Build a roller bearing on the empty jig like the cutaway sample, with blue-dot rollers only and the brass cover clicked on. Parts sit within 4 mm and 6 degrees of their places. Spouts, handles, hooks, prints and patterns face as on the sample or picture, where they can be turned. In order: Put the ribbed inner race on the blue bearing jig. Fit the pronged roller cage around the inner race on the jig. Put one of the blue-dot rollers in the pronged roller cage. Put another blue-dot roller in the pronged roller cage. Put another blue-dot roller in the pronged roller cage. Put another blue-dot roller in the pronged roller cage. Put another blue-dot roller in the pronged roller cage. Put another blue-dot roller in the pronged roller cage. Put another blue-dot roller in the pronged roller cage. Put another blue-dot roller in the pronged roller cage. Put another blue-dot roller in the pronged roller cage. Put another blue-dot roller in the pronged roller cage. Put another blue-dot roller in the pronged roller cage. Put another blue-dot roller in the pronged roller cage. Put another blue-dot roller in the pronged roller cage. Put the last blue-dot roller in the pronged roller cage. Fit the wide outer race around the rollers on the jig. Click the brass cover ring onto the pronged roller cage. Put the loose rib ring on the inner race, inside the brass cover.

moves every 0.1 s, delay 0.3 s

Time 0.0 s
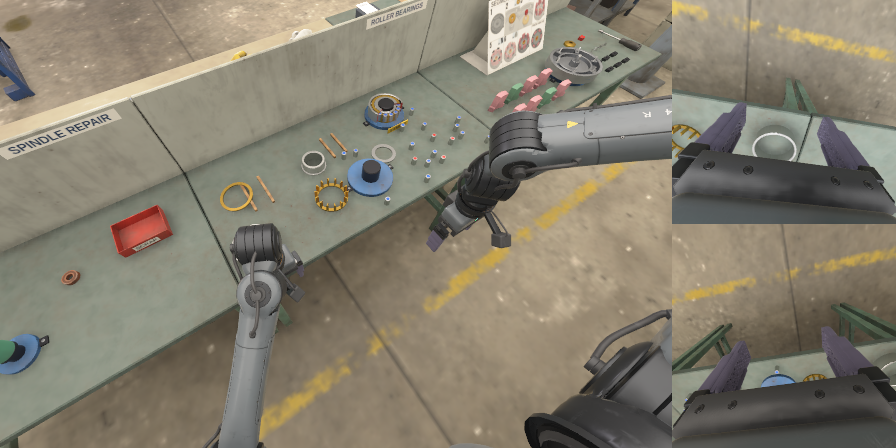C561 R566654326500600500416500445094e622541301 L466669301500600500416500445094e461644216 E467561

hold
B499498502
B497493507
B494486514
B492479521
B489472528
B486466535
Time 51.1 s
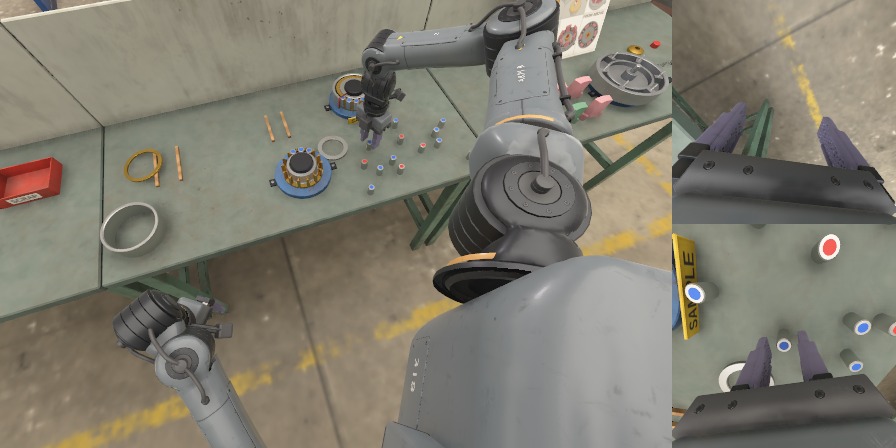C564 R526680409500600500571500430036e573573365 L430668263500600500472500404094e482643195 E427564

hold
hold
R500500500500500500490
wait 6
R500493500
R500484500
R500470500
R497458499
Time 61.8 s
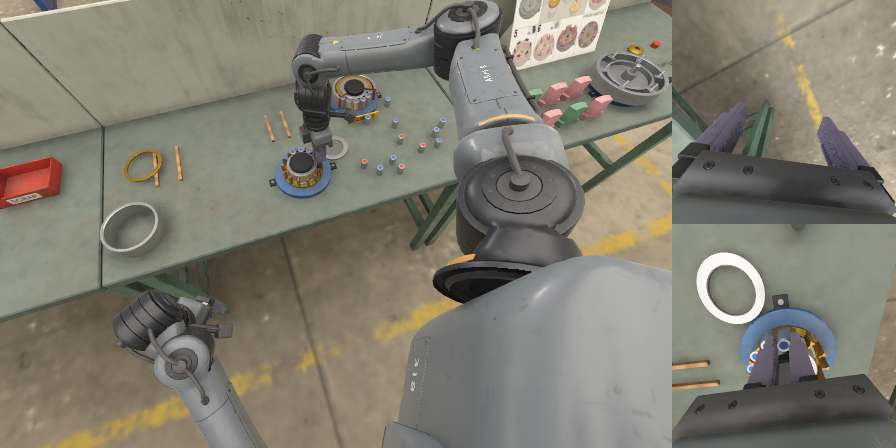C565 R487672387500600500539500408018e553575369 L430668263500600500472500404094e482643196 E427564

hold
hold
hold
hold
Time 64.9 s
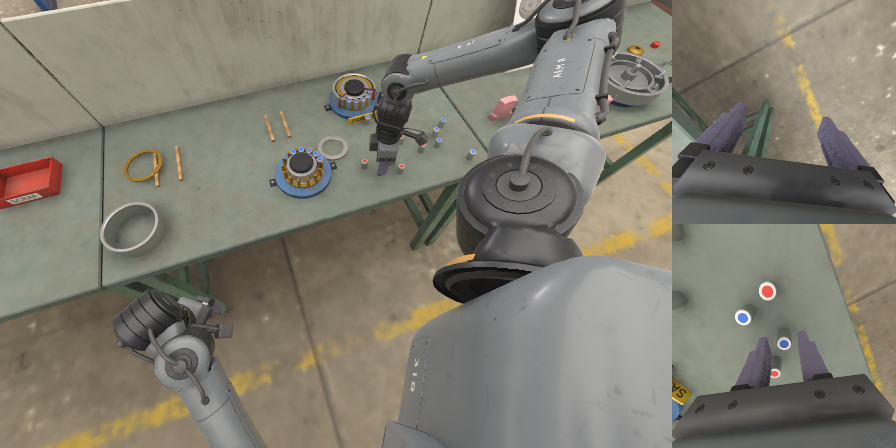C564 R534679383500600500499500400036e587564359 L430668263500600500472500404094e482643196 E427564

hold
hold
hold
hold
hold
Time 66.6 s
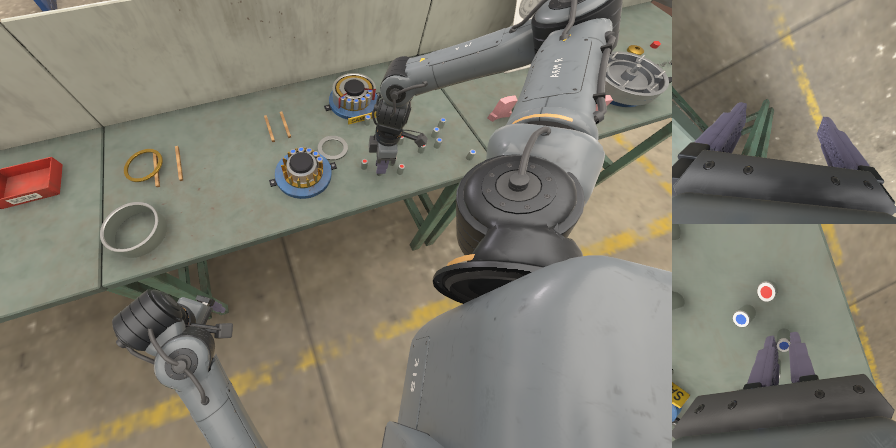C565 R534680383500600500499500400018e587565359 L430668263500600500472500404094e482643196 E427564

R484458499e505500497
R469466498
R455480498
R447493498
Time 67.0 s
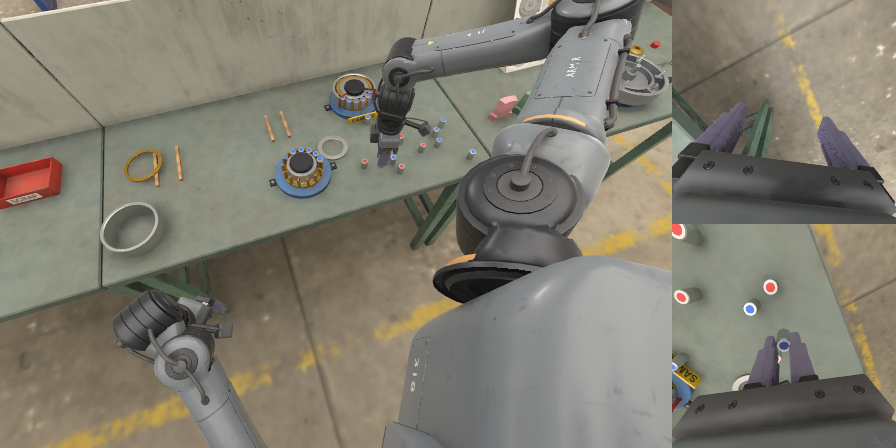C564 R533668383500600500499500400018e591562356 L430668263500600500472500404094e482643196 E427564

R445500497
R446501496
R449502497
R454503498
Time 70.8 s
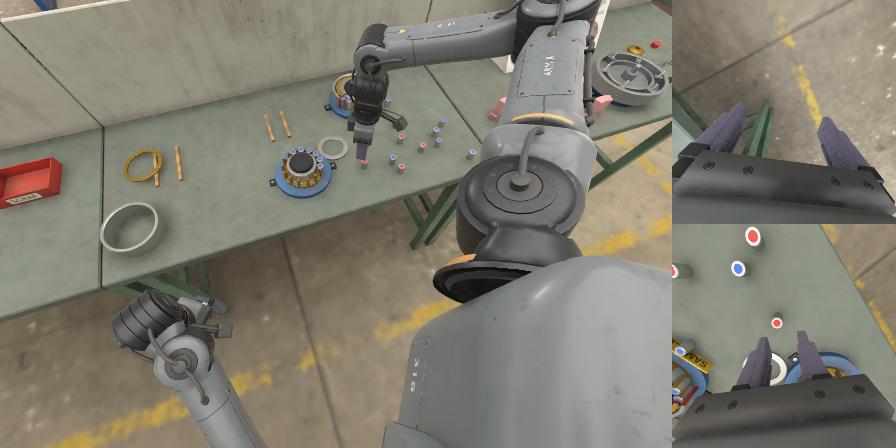C564 R521666388500600500477500403035e580566362 L430668263500600500472500404094e482643196 E427564

R532515507500507500500
R518516505500505500500
R507513502500503500500
R501508500
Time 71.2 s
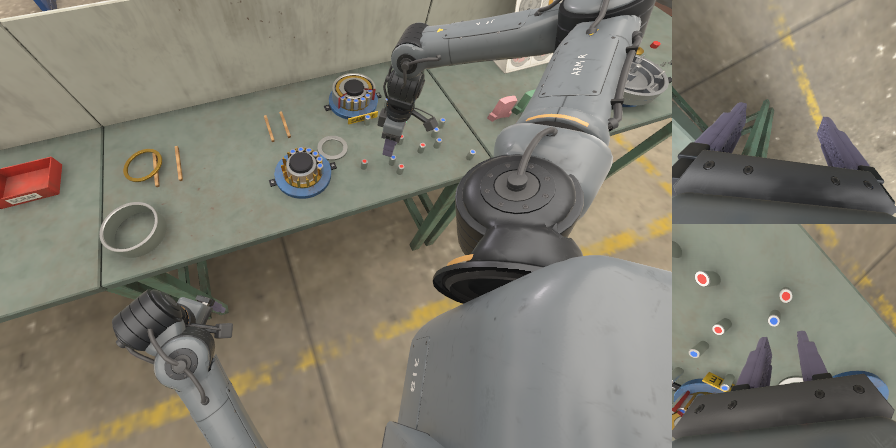C564 R541669392500600500465500407035e591561356 L430668263500600500472500404094e482643196 E427564

hold
hold
hold
R500507501
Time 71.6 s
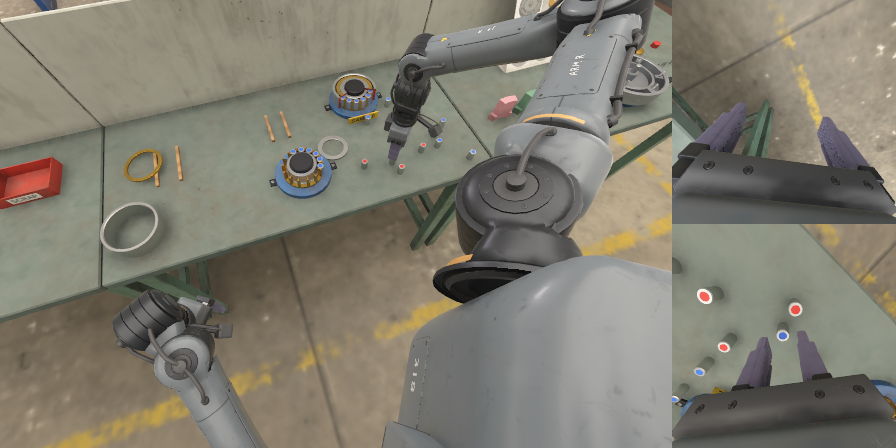C564 R544673393500600500461500408035e592561356 L430668263500600500472500404094e482643196 E427564

R501513501e496507503
R501515501
R500513501
R500507500
R500502500
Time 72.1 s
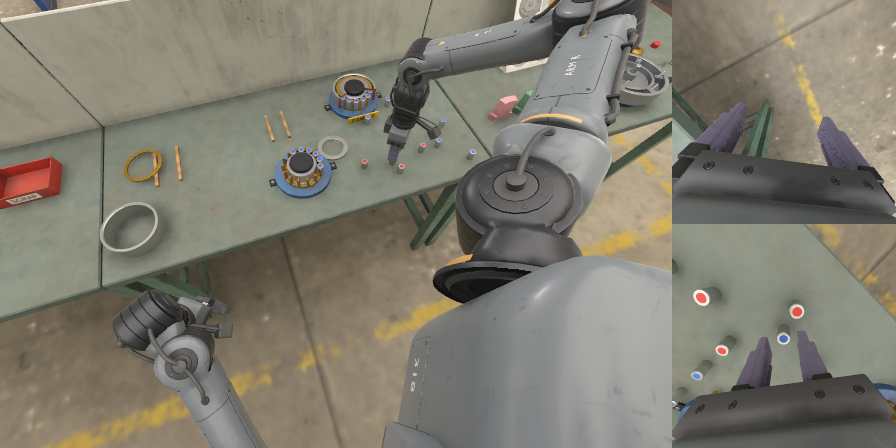C564 R544676393500600500461500408035e591562357 L430668263500600500472500404094e482643196 E427564

hold
R500500500500500500476
hold
hold
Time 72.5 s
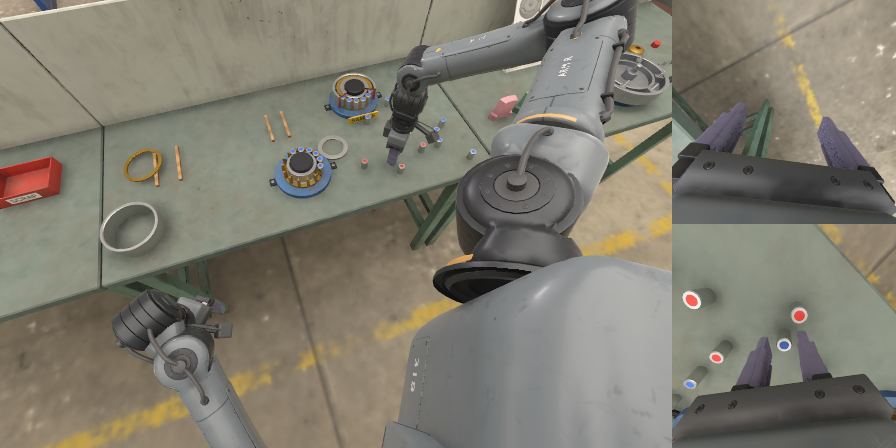C564 R544679393500600500461500408035e590563358 L430668263500600500472500404094e482643196 E427564

hold
hold
hold
hold
hold
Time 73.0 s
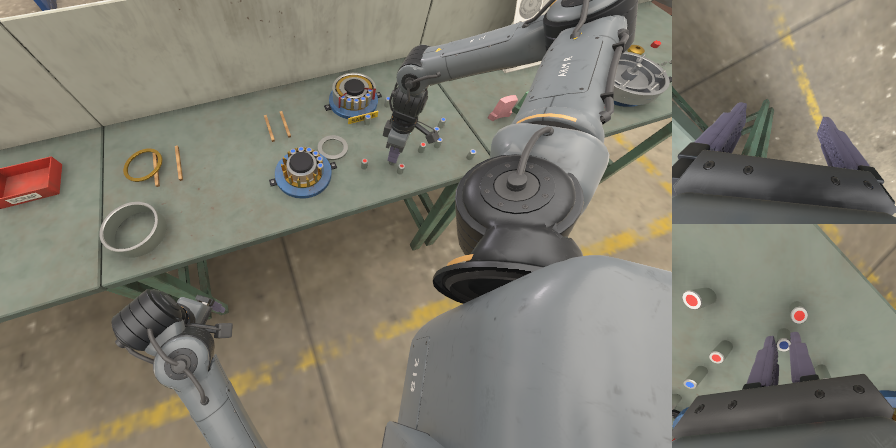C564 R544679393500600500461500408018e590563358 L430668263500600500472500404094e482643196 E427564

R500494500500500500490
R500486500
R500473500
R499462500
R492458498
R482462494e504498497
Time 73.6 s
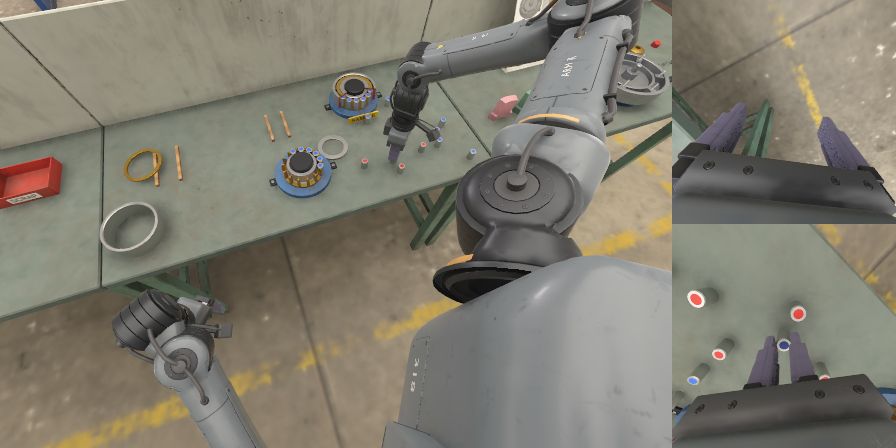C565 R544677393500600500461500408018e591562357 L430668263500600500472500404094e482643196 E427564

R467477490
R455491486
R451499485
R451500485
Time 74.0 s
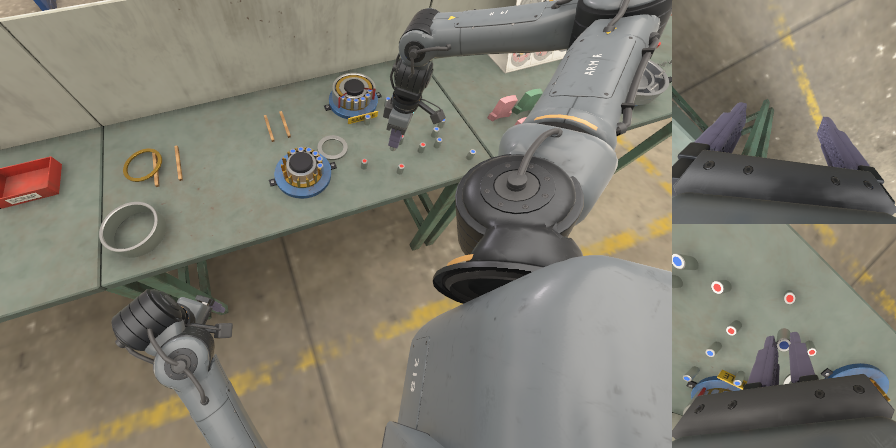C564 R541660392500600500461500408018e595559354 L430668263500600500472500404094e482643196 E427564

R451500485
R451500485
R451500485
R452500485
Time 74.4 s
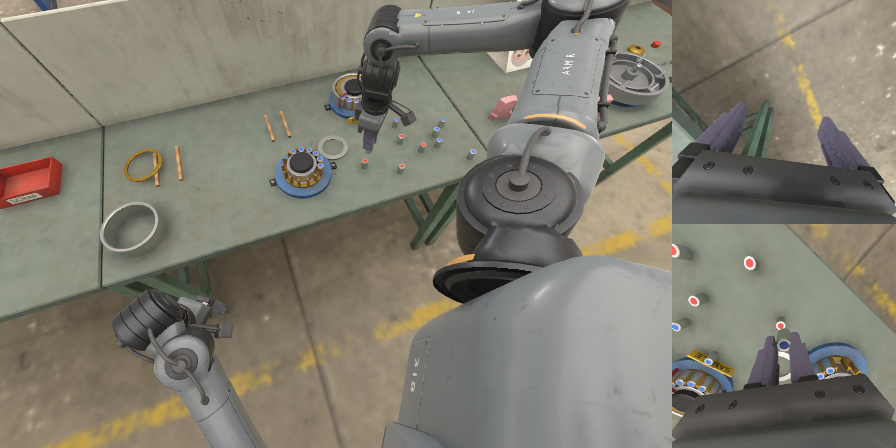C565 R520658386500600500461500408018e584563361 L430668263500600500472500404094e482643196 E427564

R455502486
R461504488
R473506491
R485507495
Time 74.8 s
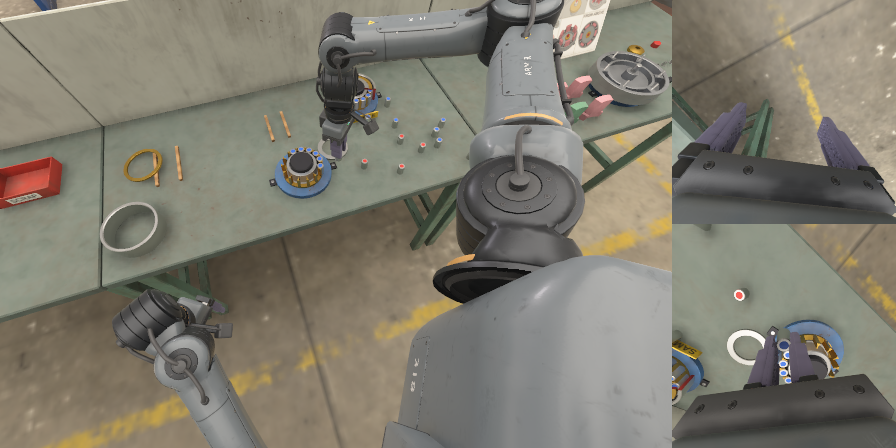C564 R499658379500600500461500408018e567569367 L430668263500600500472500404094e482643196 E427564

R494505498
hold
hold
hold
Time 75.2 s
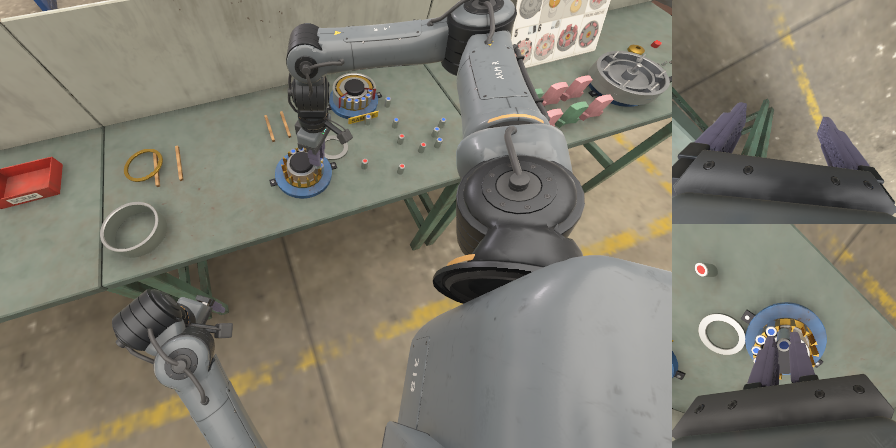C565 R486660375500600500461500408018e556573369 L430668263500600500472500404094e482643196 E427564

R501505500
R501510500
R500514500
R499515500
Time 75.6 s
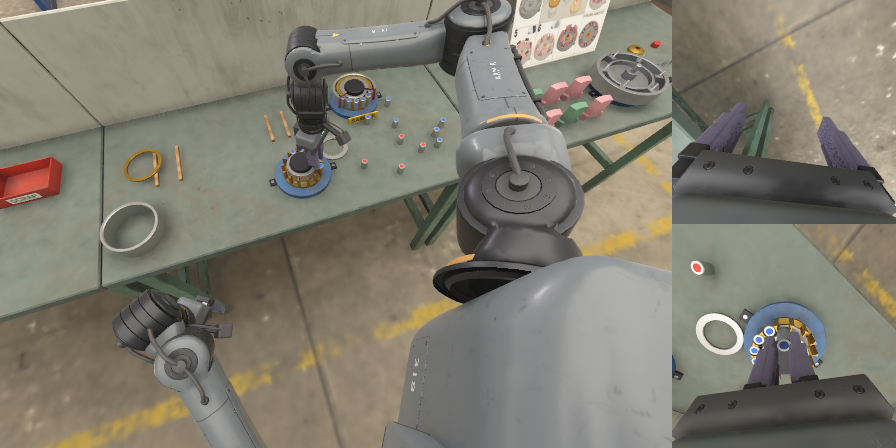C564 R486661374500600500461500408018e556574369 L430668263500600500472500404094e482643196 E427564

R500515500
R500514501
R500513501
R501510500500500500518
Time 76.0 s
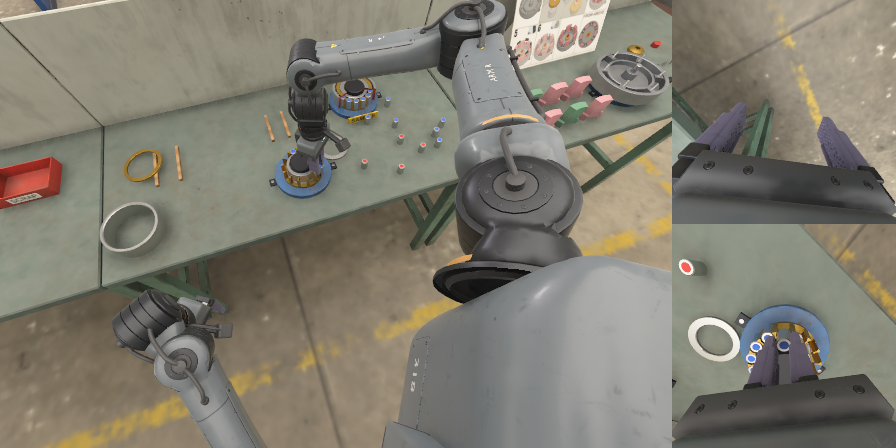C565 R486667374500600500461500408018e555575369 L430668263500600500472500404094e482643196 E427564

R500505500
R500501500
R500500500
hold
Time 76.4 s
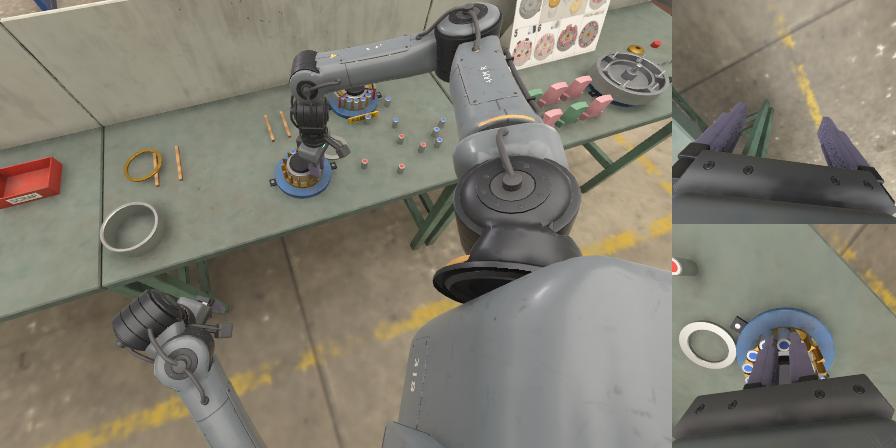C565 R486672375500600500461500408018e554576369 L430668263500600500472500404094e482643196 E427564

hold
hold
hold
R500494500
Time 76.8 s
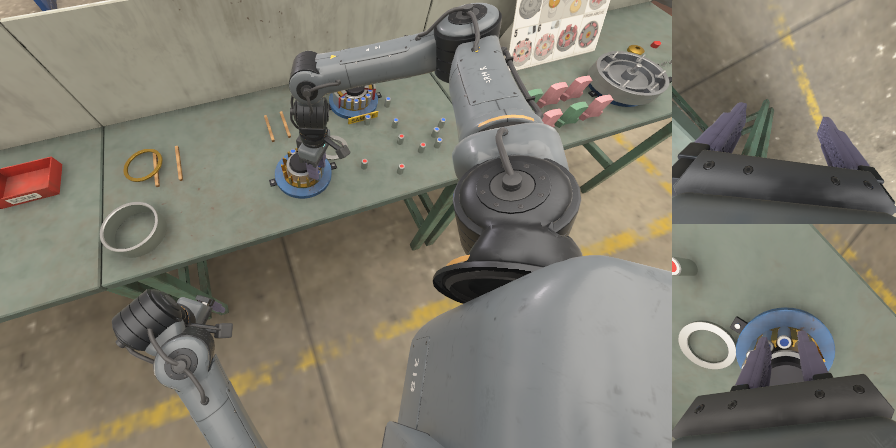C564 R486672375500600500461500408036e553576369 L430668263500600500472500404094e482643196 E427564

R501487502
R507485511
R515487523
R523492534
R528497540
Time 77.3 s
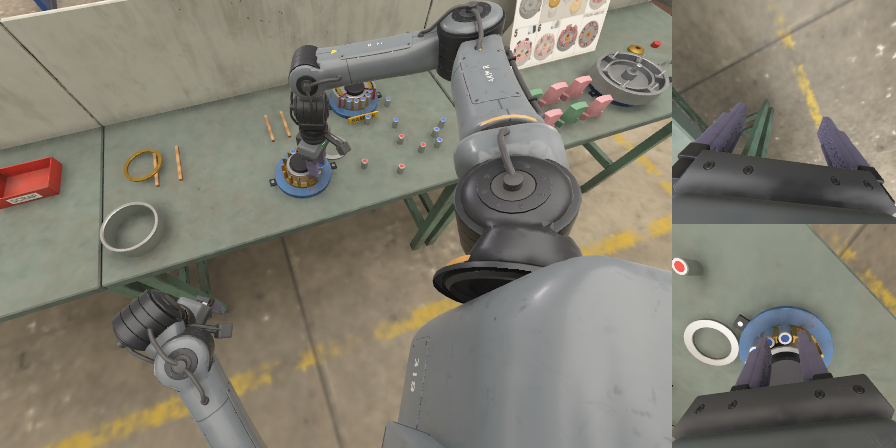C565 R486669375500600500461500408036e554576369 L430668263500600500472500404094e482643196 E427564

R529500543
R529500543
R529500543
R529500543
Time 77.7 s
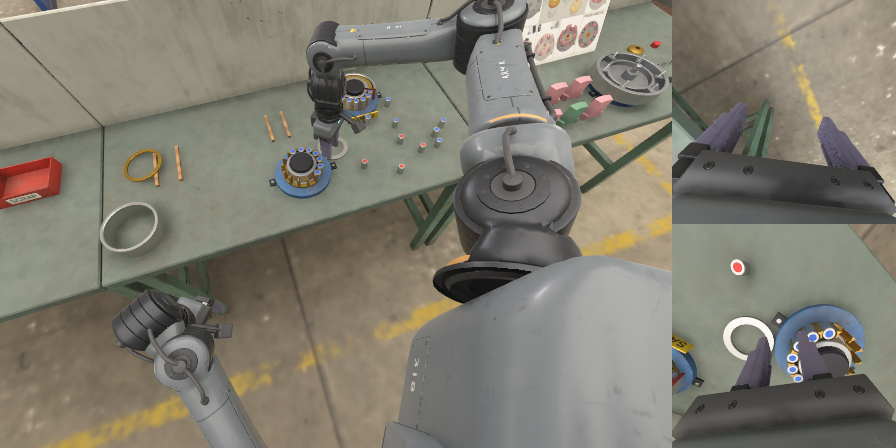C564 R497666391500600500461500408036e561572368 L430668263500600500472500404094e482643196 E427564

R528500543
R528500543
R529500543
R528501542
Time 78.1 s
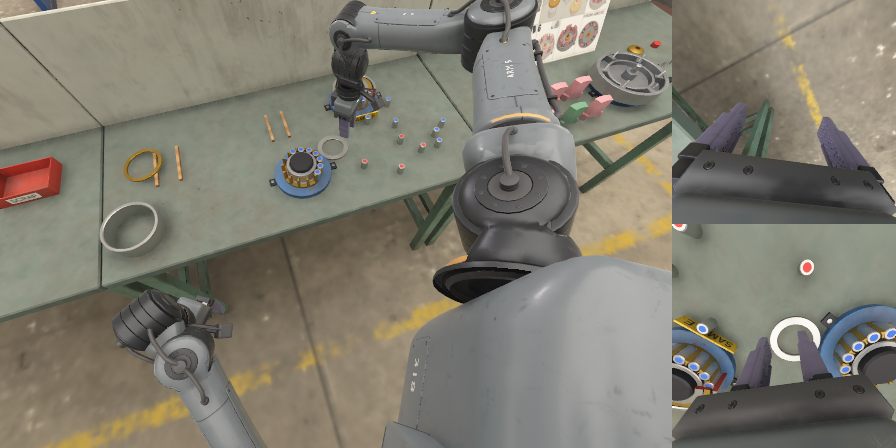C564 R509666410500600500461500408036e563571368 L430668263500600500472500404094e482643196 E427564

R525508538e474510504
R520515531
R511515519
R505515507
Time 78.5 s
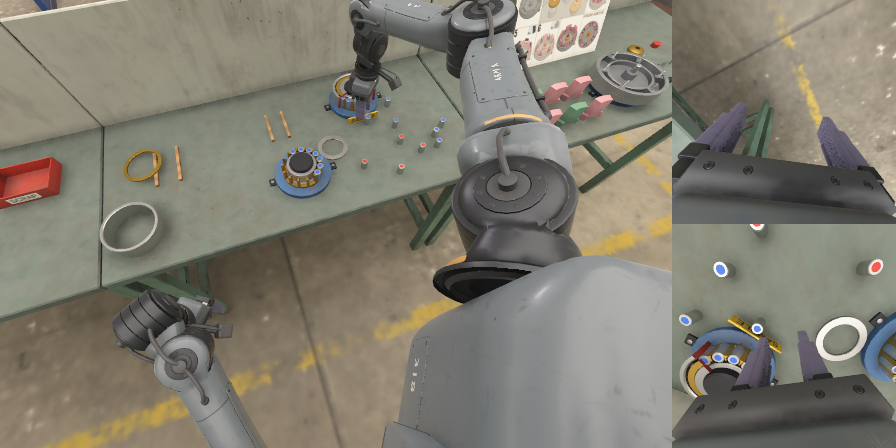C564 R522667429500600499461499408036e558574369 L430668263500600500472500404094e482643195 E427564

R502509502
hold
hold
hold
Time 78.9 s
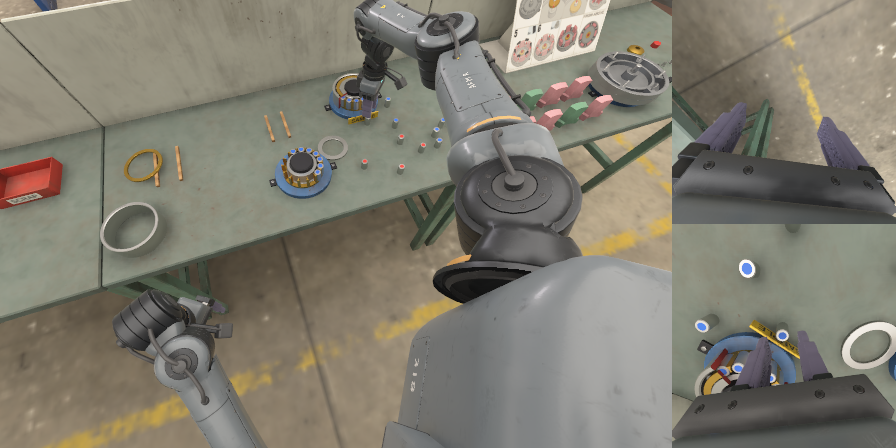C565 R526673435500600500461500408036e547580369 L430668263500600500472500404094e482643196 E427564

R500507500
R500514501
R500515501
R500513500
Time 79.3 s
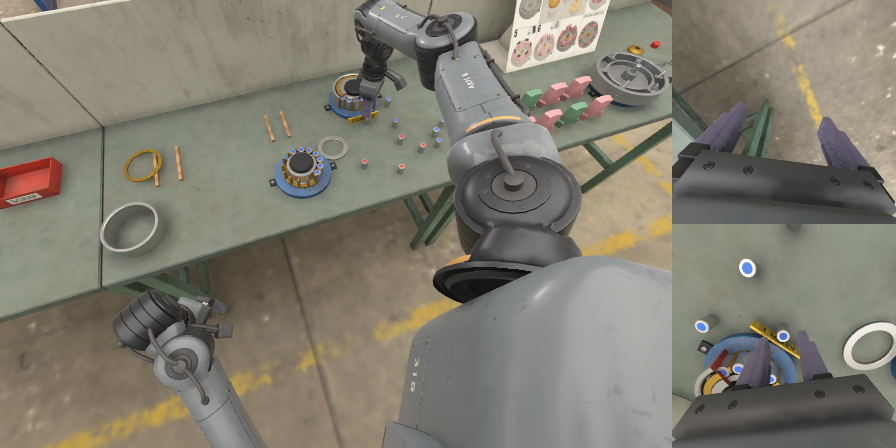C564 R526674436500600500461500408036e547580369 L430668263500600500472500404094e482643196 E427564

R500508500
hold
hold
R500499500500500500476
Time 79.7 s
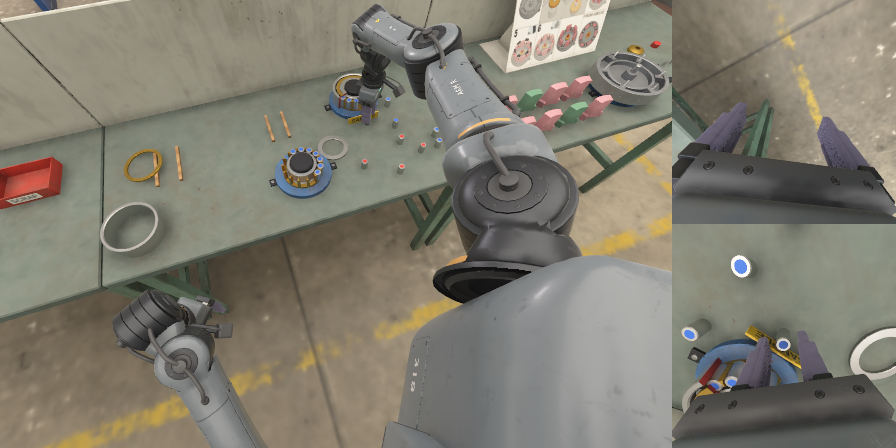C565 R526680436500600500461500408036e543584368 L430668263500600500472500404094e482643196 E427564

R500500500
hold
hold
hold
hold
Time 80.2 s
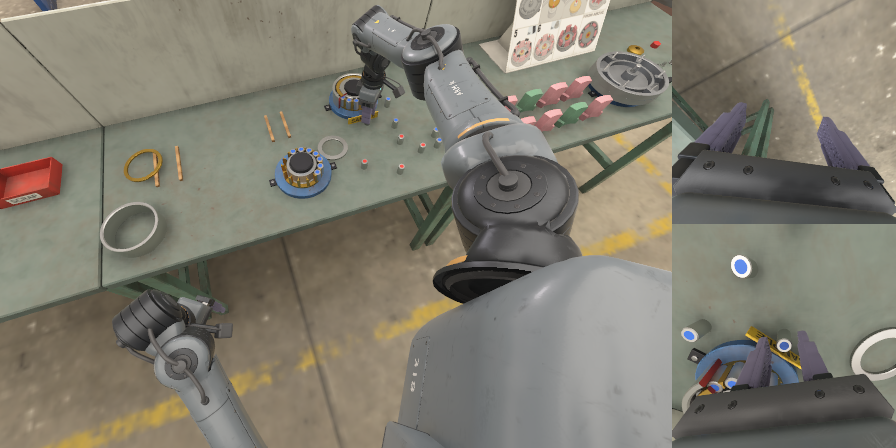C564 R526680436500600500461500408036e543584368 L430668263500600500472500404094e482643196 E427564

hold
hold
hold
R500500500500500500490
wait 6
R500493500
R499484500
R500470501
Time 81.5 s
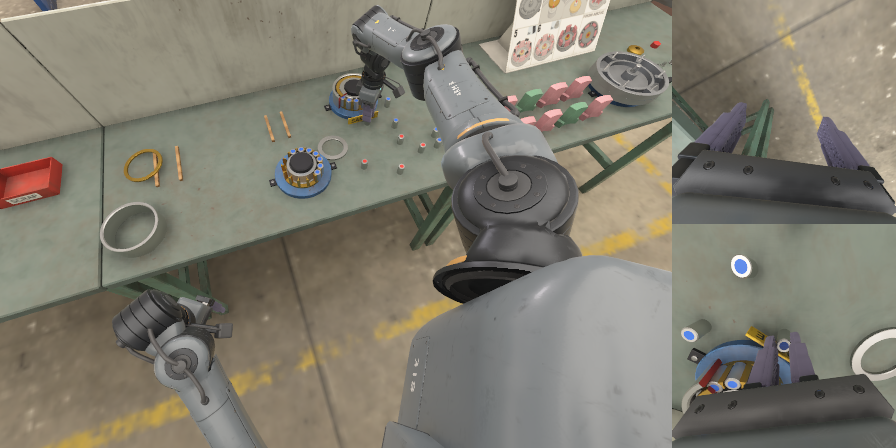C564 R526680436500600500461500408018e543584368 L430668263500600500472500404094e482643196 E427564

R499459499
R490458493
R479465484
R467479475
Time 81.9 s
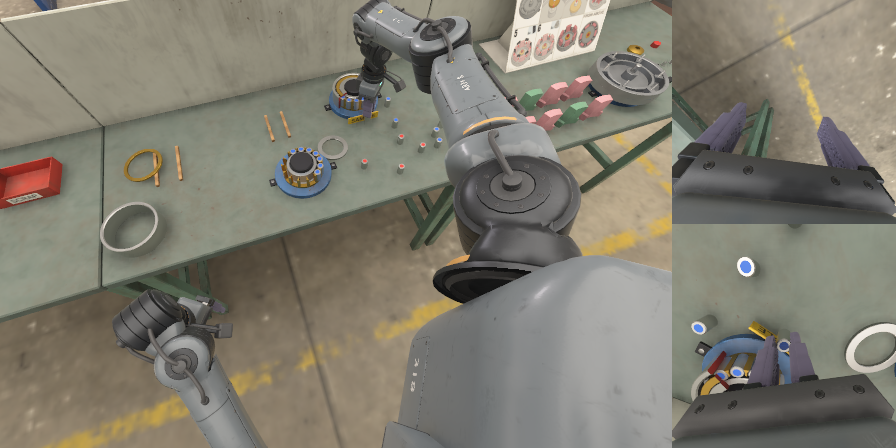C565 R526673436500600500461500408018e546580369 L430668263500600500472500404094e482643196 E427564

R460493471
R456500468
R456501468
R456500469
